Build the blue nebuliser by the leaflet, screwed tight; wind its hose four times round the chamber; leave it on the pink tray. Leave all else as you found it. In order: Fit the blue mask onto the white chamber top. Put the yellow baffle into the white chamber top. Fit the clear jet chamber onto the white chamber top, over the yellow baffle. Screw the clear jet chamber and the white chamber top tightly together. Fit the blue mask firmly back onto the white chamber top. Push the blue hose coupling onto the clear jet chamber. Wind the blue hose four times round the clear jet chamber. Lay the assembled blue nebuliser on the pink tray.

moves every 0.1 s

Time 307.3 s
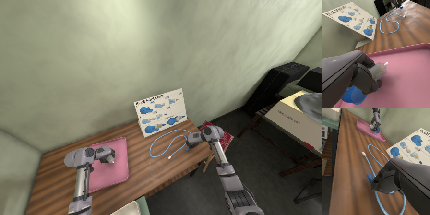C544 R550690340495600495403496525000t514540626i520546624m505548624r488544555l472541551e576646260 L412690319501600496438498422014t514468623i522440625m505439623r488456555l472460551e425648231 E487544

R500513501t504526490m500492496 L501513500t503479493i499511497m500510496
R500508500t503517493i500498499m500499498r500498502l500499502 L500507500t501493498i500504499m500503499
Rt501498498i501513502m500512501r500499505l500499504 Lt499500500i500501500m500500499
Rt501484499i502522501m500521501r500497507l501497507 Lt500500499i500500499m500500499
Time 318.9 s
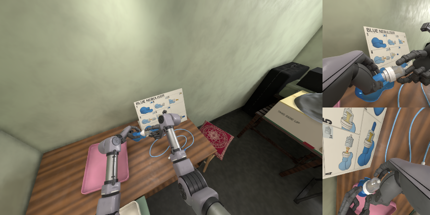C544 R475663355405530495529595512053t515512625i524581626m505581625r489540566l473537559e527631272 L457667355567571521510520402020t515473624i522437625m505438625r488457556l472460551e448644243 E487544

R499502502t500502500
R500502502t500505500i500496500m500496500
Rt500506500i500495500m500495500
Rt500505500i500495500m500495500
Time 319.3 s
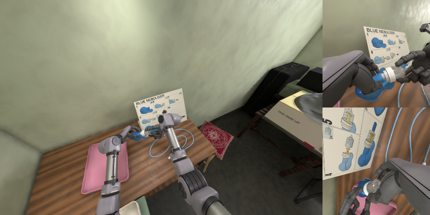C544 R475664356405530495529595512045t515517625i523577626m505577625r489540566l473537559e527630273 L457667355567571521510520402020t514473624i522438625m505437625r488457556l472460551e448644243 E487544

R500501500t500504500i499495500m500495500
Rt500504500i499494500m500495500
Rt500504500i499494500m500495500
Rt500504500i499494500m500495500 Lt507464484
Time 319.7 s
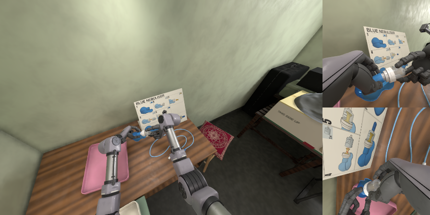C544 R475664356405530495529595512034t515522625i523570626m505571625r489540566l473537559e527630273 L457667355567571521510520402020t514473624i522438625m505437625r488457556l472460551e448644243 E487544

Rt500505500i499494500m500495500
Rt500500499i499494500m500495500
Rt500502499i500498499m500499499
Rt501517496i500493498m500494497r500500498l500500499
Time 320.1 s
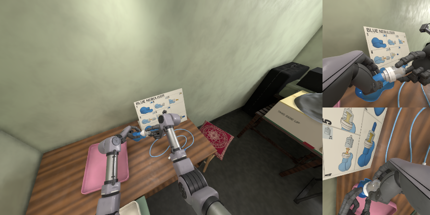C544 R475664356405530495529595512031t515521624i522566625m505568625r489540566l473537559e527630273 L457667355567571521510520402020t515472624i522437625m505437625r488457556l472460551e448644243 E487544

Rt503530491i499489496m500489495r500500497l500500497
Rt503536487i499484494m500485494r500500497
Rt503533488r500500497l500500497
Ri499483494m500484494r500500497l500500498
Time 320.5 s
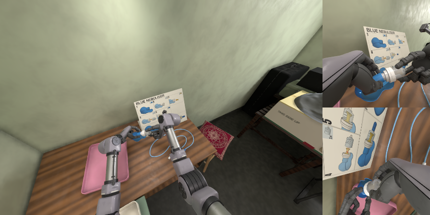C544 R475664356405530495529595512027t514525624i522566625m505568625r489540562l473537556e527630273 L457667355567571521510520402020t515472624i522437625m505437625r488457556l472460551e448644243 E487544

Rt504533488r500500497l500500498
Rr500500497l500500498
R500500500
Rr500501497l500501498
R499499500500500498500
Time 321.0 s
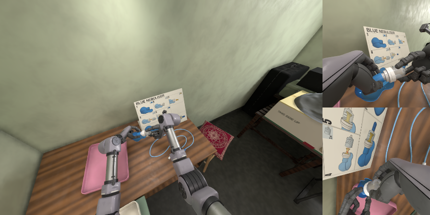C544 R475664356405530495529595512027t514525624i522566625m505568625r488541558l473538553e527630273 L457667355567571521510520402020t515472624i522437625m505437625r488457556l472460551e448644243 E487544

R498496501500499495500
R497494502500498492500r500501499l500501499
R497494502500498490500
R497495501500498490500
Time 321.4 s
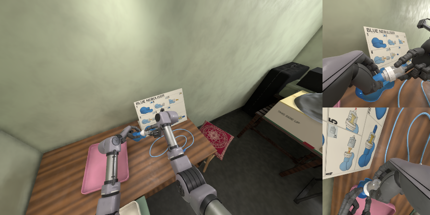C544 R474663356408539493538592512027t514525624i522566625m505568625r488542556l473539552e524626275 L457667355567571521510520402020t516472624i522437625m505438625r488457556l472460551e448644243 E487544

R497495501499498491500t505533488r500501500l500501499
R497496501499499493500
R497498501
R497501499
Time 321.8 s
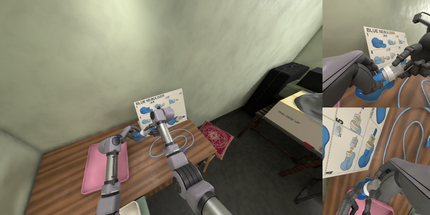C544 R473661357412547491546588512027t515524624i522566625m505568625r488543556l472540551e521622276 L457667355568571521510520402020t516472624i522437625m505438625r488457556l472460551e448644243 E487544

hold
hold
hold
R504498501
R508496501
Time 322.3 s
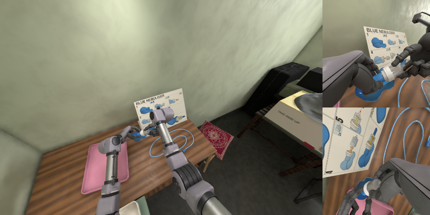C544 R473661356412547491546588512027t515524624i522566625m505568625r488543556l472540551e521622276 L457667355568571521510520402020t516472624i522437625m505438625r488457556l472460551e448644243 E487544

R510495501
R510495501 Lt504464485m500517492
R509495501
R509495501
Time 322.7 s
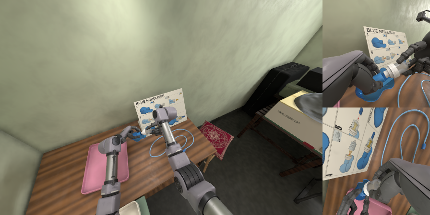C544 R477659357412547492546588512027t515524624i522566625m505568625r488543556l472540551e523623276 L457667355568571521510520402020t515472624i522437625m505438625r488457556l472460551e448643243 E487544

R506497500
hold
hold
hold
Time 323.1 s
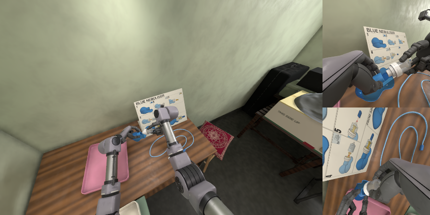C544 R479659357412547492546588512027t515524624i522566625m505568625r488543556l472540551e524623277 L457667355568571521510520402020t515472624i522437625m505437625r488457556l472460551e448644243 E487544

R495502500
R491505499
R492504499
hold
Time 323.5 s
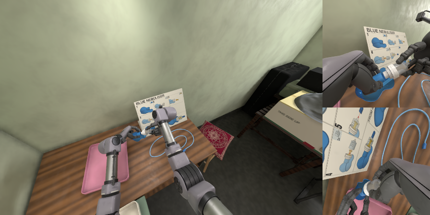C544 R476660357412547491546588512027t515524624i522566625m505568625r488543556l472540551e523623276 L457667355567571521510520402020t515472624i522437625m505437625r488457556l472460551e448644243 E487544

hold
hold
R498501500
R496502500
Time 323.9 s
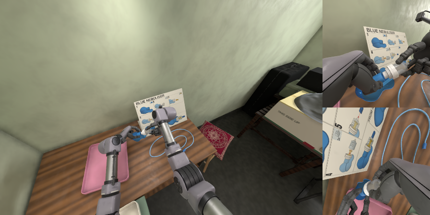C544 R476660357412547491546588512027t515524624i522566625m505568625r488543556l472540551e522623276 L457667355568571521510520402020t515472624i522437625m505437625r488457556l472460551e448644243 E487544

R495502500
R495502500
R496502500
R495502499
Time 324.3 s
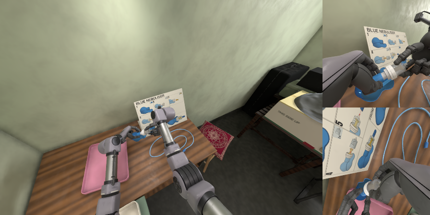C544 R474661357412547492546588512027t515524624i522566625m505568625r488543556l472540551e522622276 L457667355567571521510520402020t514472624i522437625m505437625r488457556l472460551e448644243 E487544

R494503499
R494503499
R495502499
Lt507464485i499518493
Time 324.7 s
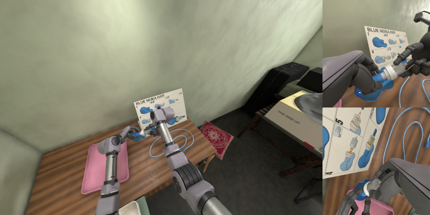C544 R474661357412547492546588512027t515525624i522566625m505568625r488543556l472540551e521622276 L456668355567571521510519402020t513473624i522437625m505437625r488457556l472460551e448644243 E487544

hold
hold
R500499499
R504497499
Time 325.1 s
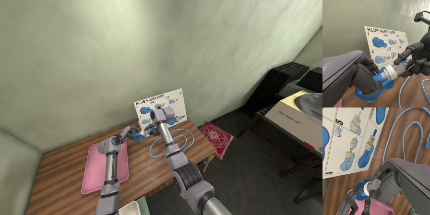C544 R474661357412547492546588512027t515525624i522566625m505568625r488543556l472540551e521622276 L456667355567571521510519402020t515473624i522437625m505438625r488457556l472460551e448644243 E487544

R506497500
R506498500
R504499500
hold
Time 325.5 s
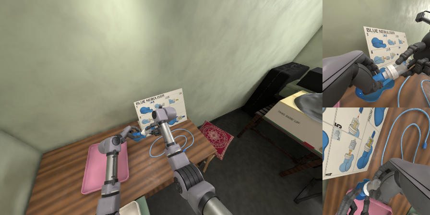C544 R476660357412547492546588512027t515524624i522566625m505568625r488543556l472540551e522623276 L457667355568571521510520402020t515473624i522437625m505438625r488457556l472460551e448644243 E487544

R499501500
R498501500
R496501500
R496502500
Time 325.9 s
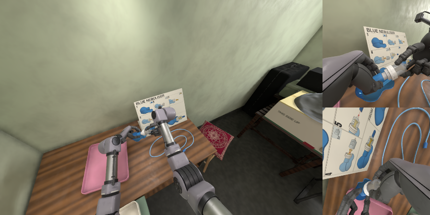C544 R475661357412547491546588512027t515524624i522566625m505568625r488543556l472540551e522623276 L457667355567571521510520402020t515473624i522437625m505438625r488457556l472460551e448644243 E487544

hold
hold
R499500499
hold
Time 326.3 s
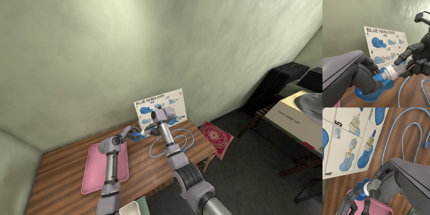C544 R475661357412547492546588512027t515524624i522566625m505568625r488543556l472540551e522622276 L457667355567571521510520402020t515473624i522437625m505438625r488457556l472460551e448644243 E487544

hold
R502499500
R504498500
R504497500
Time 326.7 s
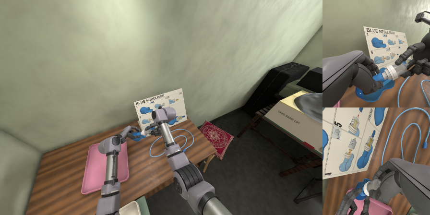C544 R476660356412547491546588512027t515524624i522566625m505568625r488543556l472540551e522623276 L457667355568571521510520402020t515473624i522437625m505438625r488457556l472460551e448643243 E487544

hold
R499499500
R497501500
R496502500
